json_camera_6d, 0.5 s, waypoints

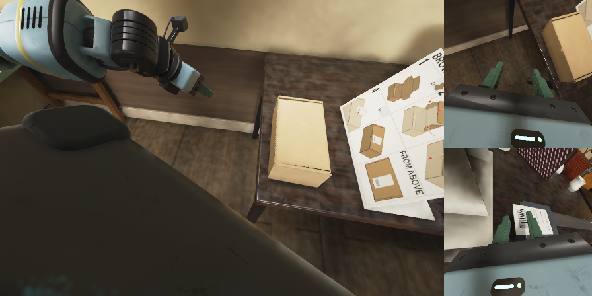R 643 133 472, 49 -36 80, 78 -23 -58, 34. L -60 -161 502, 40 6 91, 74 57 -36, 60. Base. Head 35 57. Camera 564, 0 -55 -84
{"right": {"position": [0.643, 0.133, 0.472], "rotation": [-0.386, -0.907, -0.169, 0.784, -0.227, -0.578], "gripper": 0.034}, "left": {"position": [-0.060, -0.161, 0.502], "rotation": [0.544, -0.817, -0.191, 0.735, 0.574, -0.360], "gripper": 0.060}, "base": [0.000, 0.000, 0.000], "head": [0.614, 0.993]}

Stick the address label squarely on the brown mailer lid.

{"right": {"position": [0.655, 0.123, 0.493], "rotation": [-0.385, -0.906, -0.174, 0.786, -0.223, -0.577], "gripper": 0.034}, "left": {"position": [-0.059, -0.161, 0.502], "rotation": [0.548, -0.814, -0.193, 0.733, 0.578, -0.359], "gripper": 0.060}, "base": [0.000, 0.000, 0.000], "head": [0.614, 0.993]}
